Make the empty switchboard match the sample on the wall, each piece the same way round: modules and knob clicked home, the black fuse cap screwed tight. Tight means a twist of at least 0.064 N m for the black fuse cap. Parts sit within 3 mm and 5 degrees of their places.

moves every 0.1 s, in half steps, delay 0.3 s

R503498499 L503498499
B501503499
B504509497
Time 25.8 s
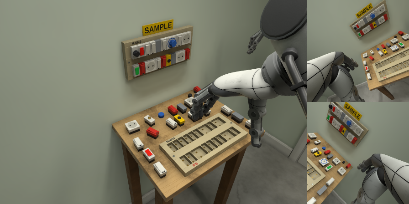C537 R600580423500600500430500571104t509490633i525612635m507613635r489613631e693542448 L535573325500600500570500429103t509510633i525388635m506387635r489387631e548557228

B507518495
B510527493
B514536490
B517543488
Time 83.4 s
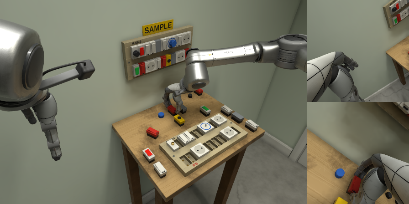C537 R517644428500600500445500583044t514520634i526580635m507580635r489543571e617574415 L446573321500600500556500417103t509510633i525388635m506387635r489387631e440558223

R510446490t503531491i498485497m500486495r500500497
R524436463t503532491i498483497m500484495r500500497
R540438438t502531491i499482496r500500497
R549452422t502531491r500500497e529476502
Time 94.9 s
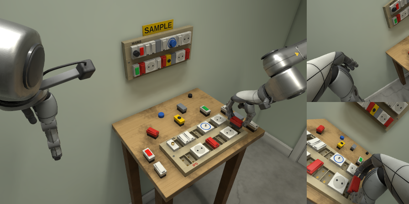C537 R575632393500600500445500584040t514522634i526577635m507578635r489547560e665553407 L447573321500600500556500417103t509510633i525388635m506387635r489387631e440558224

R503522499t503534490
R502522496t503533490
R502524496t503533490
R502526496t503533490
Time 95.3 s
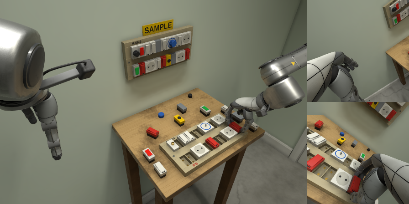C537 R575639393498600499447500585040t514522634i526577635m507578635r489547560e663559408 L447573321500600500556500417103t509510633i525388635m506387635r489387631e440558224

Rt503533490
R504516497t503533490
Rt503533490
Rt503533490
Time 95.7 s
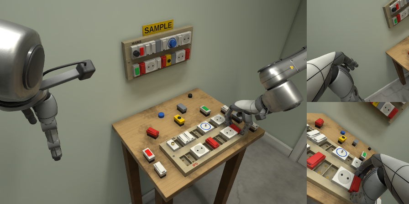C537 R575642393498600500447499585040t514522634i526577635m507578635r489547560e663561409 L447573321500600500556500417103t509510633i525388635m506387635r489387631e440558224

R503514499500500500500t502525494i498486497m499488497
R504508497t501509499i499495499m500496499
R504500497t500499500i500501500m500501500
R504498497
R503496499i500501500
R507482499t500499500m500501500
R514466503500498500500t500498500i500502500m500503500
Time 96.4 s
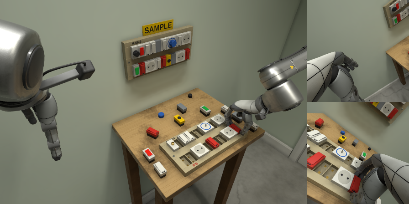C537 R575641393498600500447500585043t514520634i526579635m507580635r489547560e663561409 L446573321500600500556500417103t509510633i525388635m506387635r489387631e440558224

R537458511t499495500i500506500m500506500r500499503
R559462521501498498500t499496500m500505500r500499506
R572484527501498498500t500498500i499503500m500502500r500499506
R572506527500498500500r500499505
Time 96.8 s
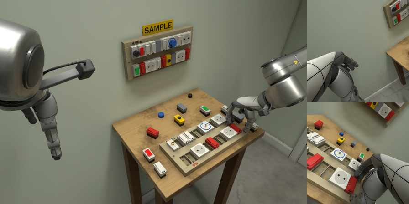C537 R577637393499600499447500585047t513518634i526581635m507582635r489547561e665558407 L446573321500600500556500417103t509510633i525388635m506387635r489387631e440558224

R558518522500498500500r500498504
R540518515500498500500t500501500r500498504
R519510508
hold
